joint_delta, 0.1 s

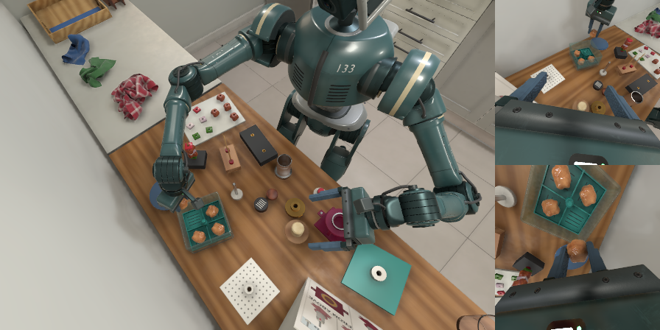R joints 87 21 -83 61 -105 94 -61, 613 -171 144, 11 -12 -99, 98 18 9, 34. L joints 39 49 -13 116 -91 78 -23, 479 188 268, 43 -71 -56, -88 -46 -10, 110. Torso joints 416. Base. Camera 688 193 866, -35 -33 -88, -58 81 -7

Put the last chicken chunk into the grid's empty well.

R482466493486492476509497 L500500500501500500501500 B500500500
